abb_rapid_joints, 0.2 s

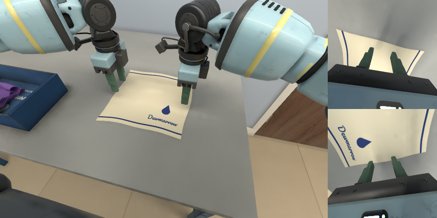R joints 128 2 -86 68 -90 95 -24, 574 32 46, 0 0 -100, 100 -1 0, 47. L joints 133 45 -92 92 96 -92 -42, 573 258 46, -1 -1 -100, 100 0 -1, 46. Torso joints 256. Base. Head 14 50. Camera 234 19 371, 62 16 -77, 24 -97 0
T_ROB_R: MoveAbsJ [128.4,2.2,-85.6,68.3,-89.6,95.1,-23.5], vmax, fine, tool0;
T_ROB_R: g_MoveTo 47.1;
T_ROB_L: MoveAbsJ [132.8,44.7,-92.4,92.1,95.5,-92.2,-42.4], vmax, fine, tool0;
T_ROB_L: g_MoveTo 45.7;
Set_torso [255.5];
Set_base [0.0,0.0,0.0];
Set_head [14.0,50.0];

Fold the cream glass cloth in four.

T_ROB_R: MoveAbsJ [127.4,2.6,-86.2,69.3,-90.3,94.2,-22.9], vmax, fine, tool0;
T_ROB_R: g_MoveTo 47.2;
T_ROB_L: MoveAbsJ [131.6,44.9,-92.7,92.7,94.2,-90.8,-42.2], vmax, fine, tool0;
Set_base [0.0,-0.1,0.0];
Set_head [14.1,50.0];
